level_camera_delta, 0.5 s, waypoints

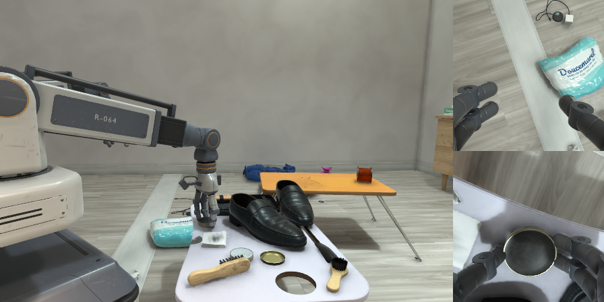R -59 332 848, 0 100 0, -49 0 87, 46, tips 0 -31 145, 12 32 146, -12 32 146. L -474 152 1277, 13 91 40, 95 1 -32, 64, tips 0 41 145, 12 -40 147, -12 -40 146. Camera 608, 0 14 99, 100 0 0

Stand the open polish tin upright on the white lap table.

R500499500500500500508t500495500i500505500m500505500 L500500500500500500501t500501500i500500500m500499500
